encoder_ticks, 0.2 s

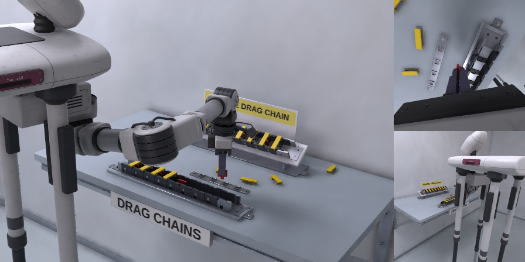R joints 94 103 -83 117 -75 90 68, 596 -235 935, 1 -1 -100, -69 -72 0, 4. Torso joints 581. Base. Camera -524 -1319 1674, 63 68 -37, 74 -67 4
3114,3225,1104,3382,1190,3070,2824,4,581,0,0,2048

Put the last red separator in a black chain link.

3172,3244,1108,3431,1215,3051,3048,0,581,0,0,2048
